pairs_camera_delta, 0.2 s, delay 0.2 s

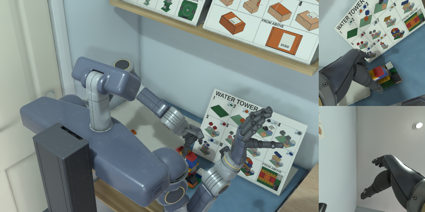R 314 62 1125, 91 -29 -30, -39 -83 -39, 96, tips 15 -12 123, 21 106 124, 4 106 125, -13 107 122, -28 104 102. L 129 170 1612, -1 81 58, -64 44 -63, 70, tips 15 11 123, 16 -105 124, 6 -43 76, -10 -40 66, -21 -39 60. Base. Camera 1229, 1 -82 -58

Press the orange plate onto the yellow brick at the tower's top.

R: position x=+0 y=+0 z=+0 rotation rx=-0.1 ry=+0.1 rz=-0.1 thumb thumb_x=+0 thumb_y=+0 thumb_z=+0 index index_x=+0 index_y=+0 index_z=+0 ring ring_x=+0 ring_y=+0 ring_z=+0 | L: position x=-3 y=-7 z=-1 rotation rx=+0.1 ry=-1.4 rz=-1.5 grip=-15 thumb thumb_x=+0 thumb_y=-10 thumb_z=+1 index index_x=-1 index_y=+14 index_z=+1 middle middle_x=+0 middle_y=+0 middle_z=-2 ring ring_x=+0 ring_y=+0 ring_z=+0 little little_x=+0 little_y=+0 little_z=+0 | base forward=+0 left=+0 turn_left=+0.0
